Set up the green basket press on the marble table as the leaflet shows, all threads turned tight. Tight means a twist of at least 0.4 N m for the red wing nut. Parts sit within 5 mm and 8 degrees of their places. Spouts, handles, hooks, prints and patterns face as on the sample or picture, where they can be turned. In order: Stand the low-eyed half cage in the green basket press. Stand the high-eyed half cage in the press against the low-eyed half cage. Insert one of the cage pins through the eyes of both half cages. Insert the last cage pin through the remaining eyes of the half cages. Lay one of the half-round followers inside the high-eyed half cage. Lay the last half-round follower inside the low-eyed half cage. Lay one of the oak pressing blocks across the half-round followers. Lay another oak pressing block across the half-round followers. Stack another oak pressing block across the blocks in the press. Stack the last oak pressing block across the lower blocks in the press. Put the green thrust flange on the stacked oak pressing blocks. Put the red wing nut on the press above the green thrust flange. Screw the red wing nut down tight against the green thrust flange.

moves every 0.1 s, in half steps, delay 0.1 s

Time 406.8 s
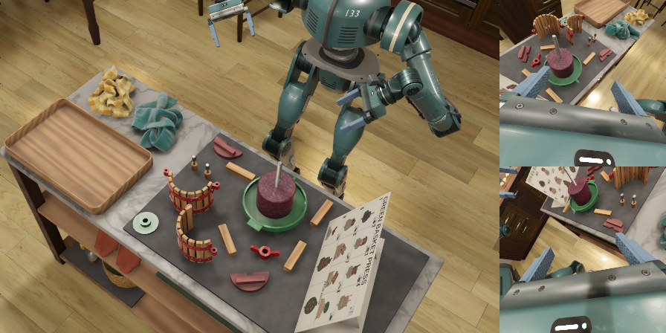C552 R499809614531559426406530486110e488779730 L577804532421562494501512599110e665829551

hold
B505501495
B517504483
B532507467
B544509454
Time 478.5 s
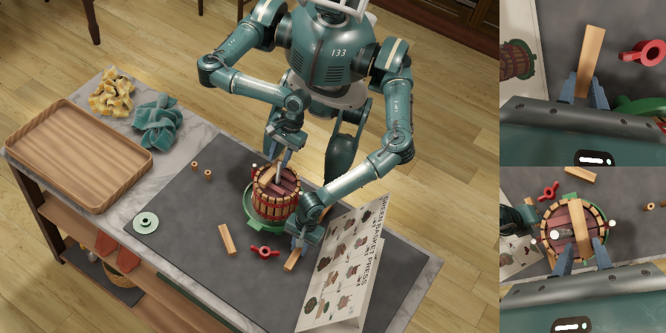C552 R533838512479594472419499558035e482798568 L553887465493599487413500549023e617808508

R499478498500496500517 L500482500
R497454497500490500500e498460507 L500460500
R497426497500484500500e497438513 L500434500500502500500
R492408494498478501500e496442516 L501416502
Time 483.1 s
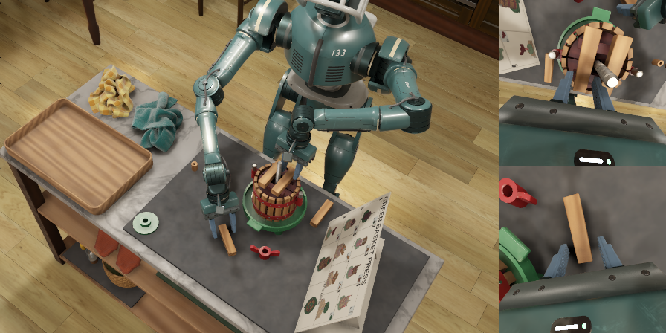C552 R495887479514592462406500465052e479826573 L543840505492599489419500558034e621778512

hold
hold
R500500500500500500460
R500500500500500500460
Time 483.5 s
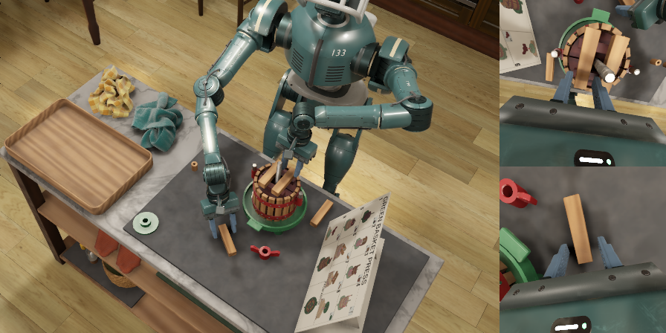C552 R495887479514592462406500465051e478826573 L543838505492599489419500558034e622778512

R500500500500500500460
R500500500500500500462
hold
hold
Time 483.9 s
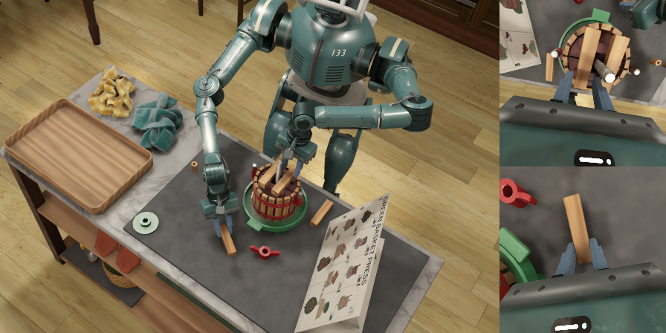C552 R495887479514592462406500465025e478826573 L543838505492599489419500558034e622778512

hold
hold
R500482500500498500500 L519498501498498501517
R504460501 L544496503
R516436506499490498500 L573492504495500503500
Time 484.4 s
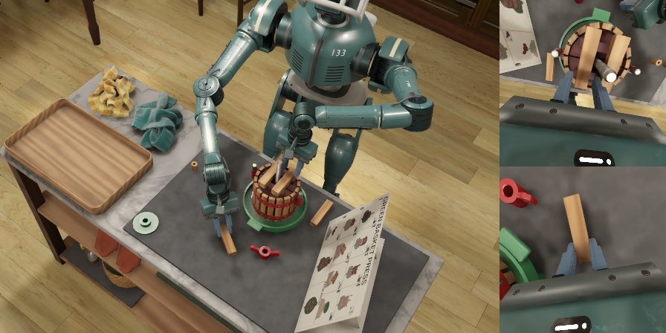C552 R494885479514592462407500464024e477824574 L546838505492599488418500558042e626777512

R528422513500482500500 L592494503493500506500
R534410518500480500500 L602504504493500506500
R538406517500478500500 L602520504493500504500
R536406518500476500500 L583548503491500504500
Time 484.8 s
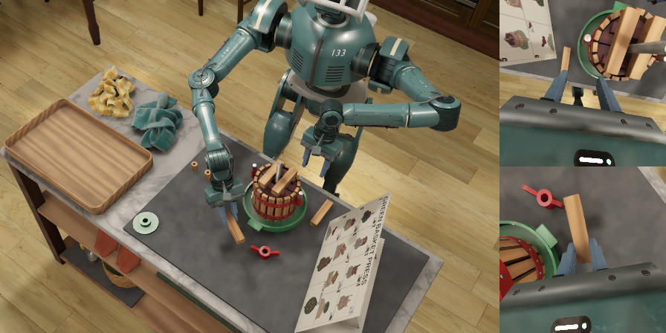C552 R501867482519591464412500452024e473816575 L566838507487598483418500558051e650781516

R538406519500476500500 L560576501491500506500e569540517
R538406519499476498500 L537598501491500506500e539544508
R541408522501476498500 L519604501493500504500e518544497
R545416532502474499500 L506596500495500503500e502544491
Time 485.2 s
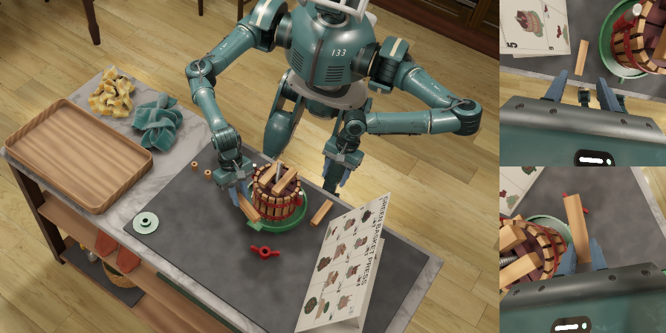C552 R508849485525591467421500439024e472809575 L578853507483596477418500558051e660788518

R552430542500472500500 L502582499495500503500e496536491
R552458548500472500500 L502560499495500503500e498528494
R546486550500476500500 L502538499e499514496
R533504541500484500500 L500520500
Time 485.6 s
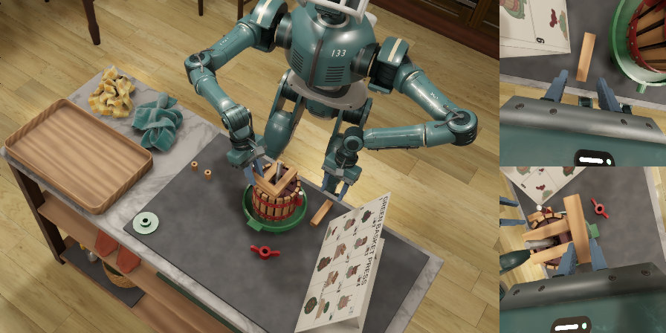C552 R520833495531591474437500422024e471803576 L579872507481594472418500558051e660796516

R520510528502492499500
R510508514502496499500 L500500500
hold
hold
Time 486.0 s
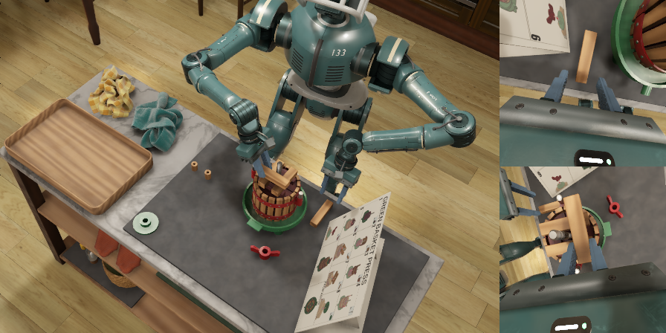C552 R524835501533592477442500419024e470804577 L579873507481594472418500557051e659797516

hold
R503508503
R506518509498502501500
R504520509
R502516506
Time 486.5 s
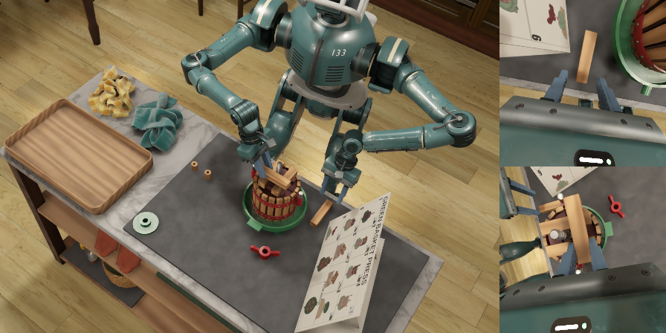C552 R525837502533591476441499419024e469805577 L579873507481594472418500557051e659797516

R501514502
R500512500
R500506500
hold
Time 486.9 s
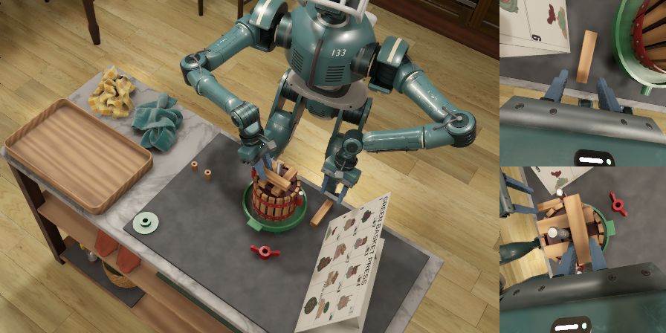C552 R525840502533591476441499419024e468807578 L579873507481594472418500557051e659797516

hold
R500500500500500500511 L495520497
L492540494
L492546492499498502500
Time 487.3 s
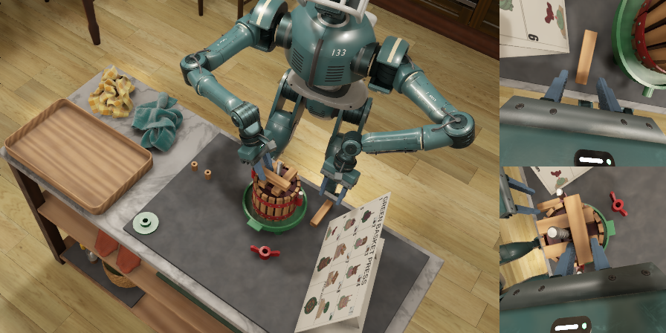C552 R525840502533591476441499419034e468807578 L578876506481594472418500557051e658797516

L492542494
L494536493500500500500
R500498500 L494530493
R500486500 L497518497
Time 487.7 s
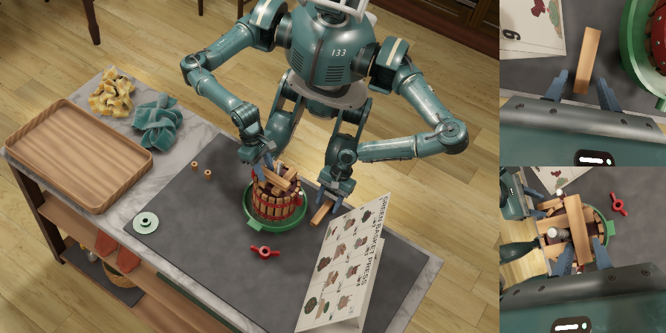C552 R525840502533591476441499419035e468807578 L576886505481594472418500557051e654803513

R499470502 L500506500500500500460
R499466502 L501500502500500500460
R498474501 L500500500500500500460
R500486500 L500500500500500500461
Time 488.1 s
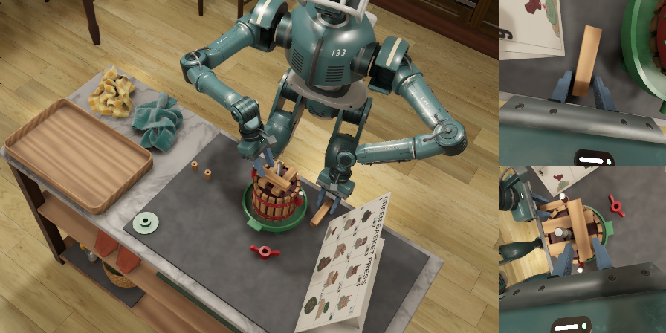C552 R525834503533591476441499419035e469804578 L576887505481594472418500557030e654804513

R500494500
hold
hold
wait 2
R482500496500506500526 L500478500
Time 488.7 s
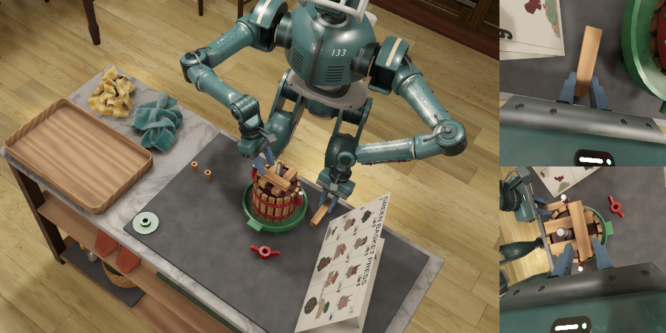C552 R525833503533591476441499419035e469803578 L576887505481594472418500557024e654804513

R461498494500514500500 L499456498500504500500e512470505
R436498492498524499500 L498442499500518500500
R416498489497530497500 L497434503500530500500
R406500487499534496500 L497428503500534500500
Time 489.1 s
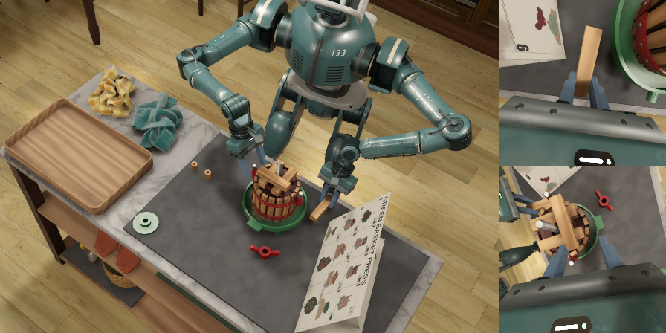C552 R512833501529591469429499430061e464804582 L576875505477594475425500567024e658797516

R401500486498536499500 L496424501499536498500
R399500487498536499500 L496424501499536498500
R399500487498536499500 L497424503500536500500
R399500487498536499500 L499424502500538500500e519472518
